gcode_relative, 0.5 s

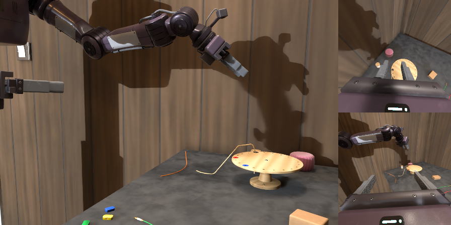R 431 -228 1069, 55 83 -8, 83 -55 1, 110. L 806 119 1100, 73 22 -64, 29 -96 0, 36. Camera 819 -752 1101, -24 96 -14, 97 24 0

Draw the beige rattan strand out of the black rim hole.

T1 G91 G1 X-0.4 Y0.4 Z-35.5
T2 G91 G1 X-0.5 Y-0.2 Z-34.6
